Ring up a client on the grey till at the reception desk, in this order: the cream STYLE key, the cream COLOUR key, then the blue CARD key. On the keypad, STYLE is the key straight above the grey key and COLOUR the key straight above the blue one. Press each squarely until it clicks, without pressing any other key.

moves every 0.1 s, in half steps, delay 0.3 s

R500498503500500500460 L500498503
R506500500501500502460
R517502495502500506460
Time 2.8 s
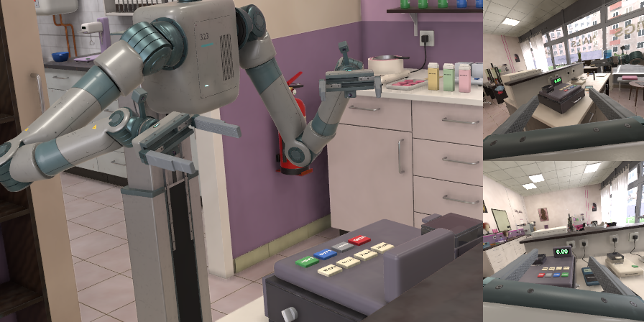C516 R479602606574507433434529430125e355622684 L562603726487507401401500513128e537664835

R539510487508500512460
R562516477512500519460
R584526469515500524460
R599530461518502529469e581420349
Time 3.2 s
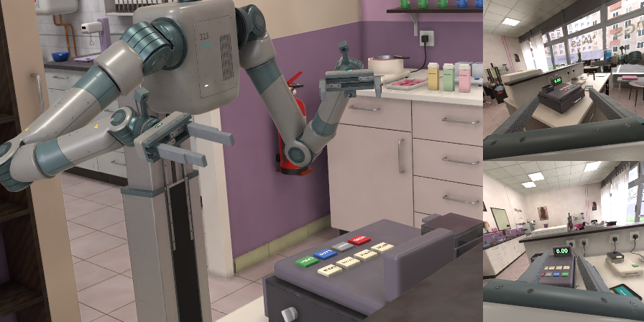C516 R482603605574510433433528431048e357620680 L562603726487507401401500513128e537664835

R597532462518502529500e587404354
R587528466515502529500e584392368
R577528472515500526500e578368383
R562522477513500523500e567368404
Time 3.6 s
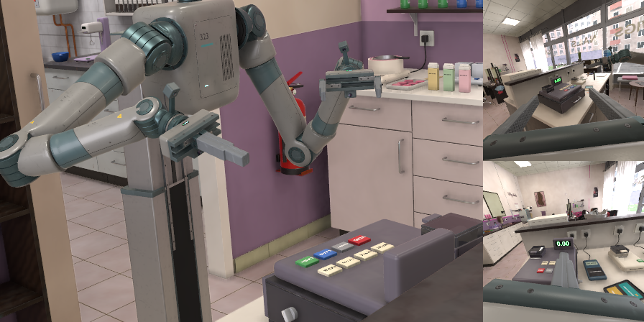C516 R498608599571527435429524434000e369609657 L562604725488507401401500512128e537664835

R544518480510502518500e558394430
R532514482508502515500e547448456
R526514485508502512500e547500475
R529514488506500510500e551536485
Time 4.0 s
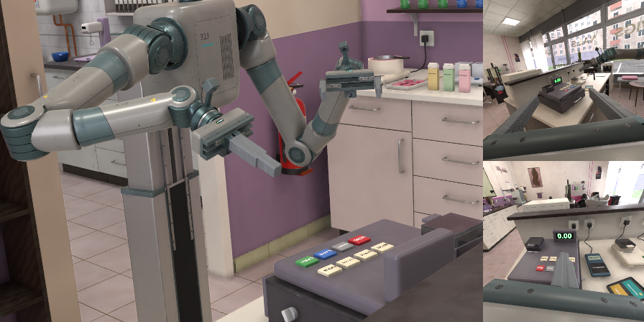C516 R510613594565542437426519436000e381589639 L562603725488507401401500512128e537664835

R533514489506500510500e555558489
R545520487509498513500e578584492
R561528481512500519500e611606493
R575540476515500524500e639602492
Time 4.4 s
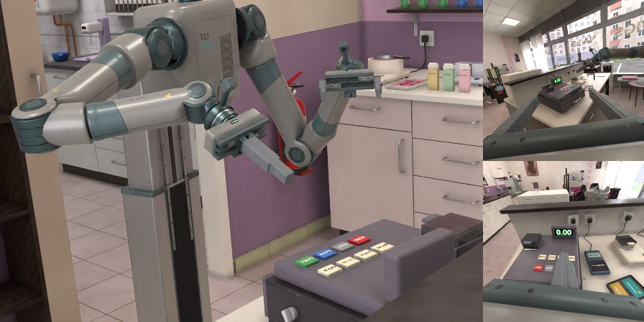C516 R515616591562548438424517437000e389592636 L562603725488507401401500513128e537664835

R587550472517500528500e660578488
R593556469519500531500e664550486
R593562469521500532500e664530489
R587564472519500531500
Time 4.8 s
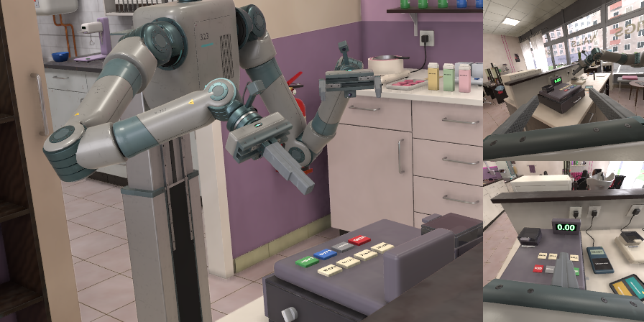C516 R526622586554561442422512439000e409608634 L562603725488507401401500512128e537664835

R575564476517500528500
R559558480514502525500
R541546486510502520500
R526532490506502513500
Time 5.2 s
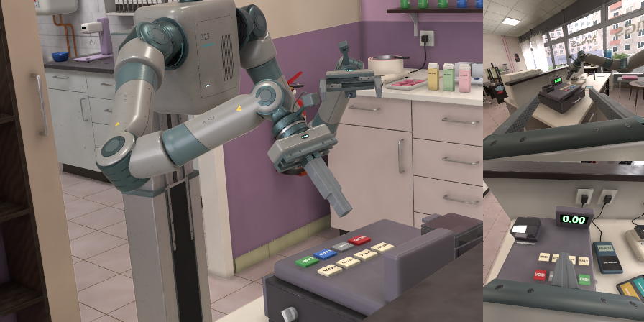C516 R541634580542576451420505440000e435611633 L562604725488507401401500512128e537664835

R513516497
hold
R500500503500500500500
hold
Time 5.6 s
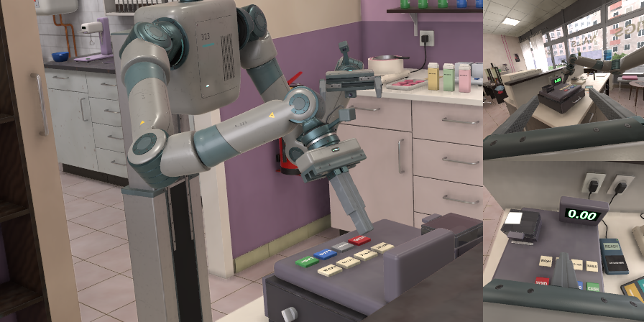C516 R547641578534582455420500440000e447611634 L562604725488507401401500513128e537664835

hold
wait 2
R497496503
R497494503 L498498504
hold
